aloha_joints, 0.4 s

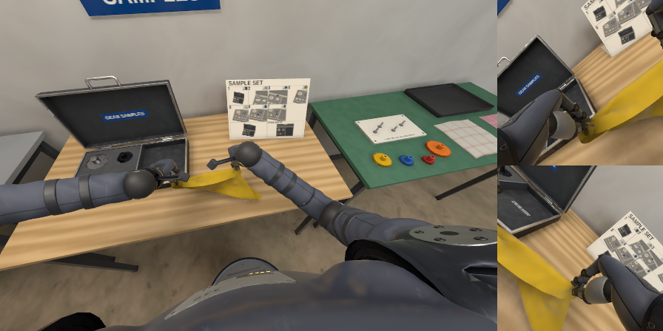R joints 26 14 -42 111 5 -89 39, 511 -51 135, 2 0 -100, 99 12 2, 0, tips 16 38 126, 26 49 125, 9 51 126, -10 43 56, -22 42 51. L joints 84 52 -115 122 21 -61 93, 501 182 139, 11 -1 -99, -99 7 -11, 0, tips 13 -40 125, 25 -47 125, 6 -52 125, -10 -43 56, -22 -42 51. Torso joints 801. Base. Head -13 54. Camera 121 -16 683, 57 -13 -81, -22 -98 0
[1.458, 0.907, -2.010, 2.125, 0.372, -1.058, 1.628, 0.00, 0.013, -0.040, 0.125, 0.025, -0.047, 0.125, 0.006, -0.052, 0.125, -0.010, -0.043, 0.056, -0.022, -0.042, 0.051, 0.451, 0.252, -0.737, 1.934, 0.093, -1.560, 0.676, 0.00, 0.016, 0.038, 0.126, 0.026, 0.049, 0.125, 0.009, 0.051, 0.126, -0.010, 0.043, 0.056, -0.022, 0.042, 0.051, 0.801, 0.000, 0.000, 0.000, -0.219, 0.950]

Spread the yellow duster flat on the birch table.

[1.670, 0.860, -1.960, 2.049, 0.687, -0.900, 1.326, 0.00, 0.018, -0.064, 0.114, 0.020, -0.038, 0.121, 0.005, -0.042, 0.120, -0.010, -0.043, 0.055, -0.021, -0.041, 0.052, 0.615, 0.292, -0.601, 1.957, 0.263, -1.647, 0.556, 0.00, 0.018, 0.065, 0.115, 0.020, 0.038, 0.121, 0.006, 0.040, 0.120, -0.010, 0.043, 0.056, -0.021, 0.042, 0.051, 0.801, 0.000, 0.000, 0.000, -0.218, 0.951]
